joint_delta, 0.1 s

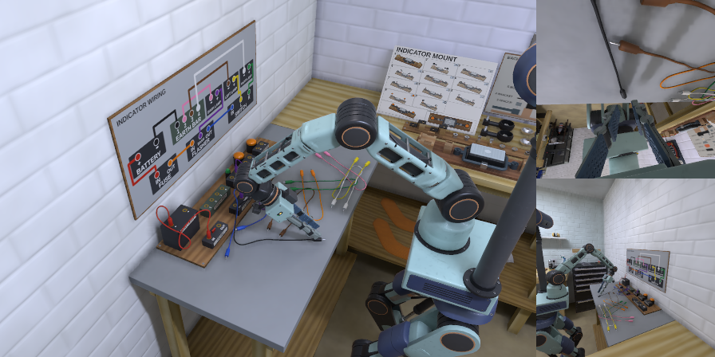R joints -25 48 -15 90 1 87 -15, 385 61 57, -64 -29 -72, 42 -91 -1, 28. Torso joints 340. Base. Camera 147 967 1009, 31 -71 -63, -92 -40 0

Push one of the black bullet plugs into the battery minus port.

R501505501497500503500500 B500500500
